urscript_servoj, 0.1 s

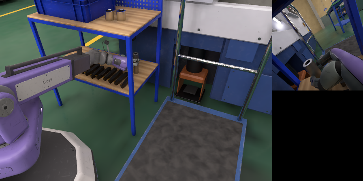R joints -51 75 117 100 62 -4, 635 431 430, 85 40 -34, 43 -90 0, 27, tips 15 27 121, 24 69 123, 6 69 122, -8 31 77, -18 32 69. Torso joints 140. Camera 356 -547 1004, 22 76 -62, 96 -29 -3
servoj([-0.8920, 1.3092, 0.117, 1.7487, 1.0832, -0.0625])
rq_move(182)
set_thumb([0.015, 0.027, 0.121])
set_index([0.024, 0.069, 0.123])
set_middle([0.006, 0.069, 0.122])
set_ring([-0.008, 0.031, 0.077])
set_little([-0.018, 0.032, 0.069])
set_torso([0.140])

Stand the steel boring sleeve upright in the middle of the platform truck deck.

rq_move(228)
set_thumb([0.019, 0.058, 0.108])
set_index([0.022, 0.051, 0.118])
set_middle([0.005, 0.054, 0.116])
set_ring([-0.009, 0.030, 0.073])
set_little([-0.016, 0.031, 0.065])
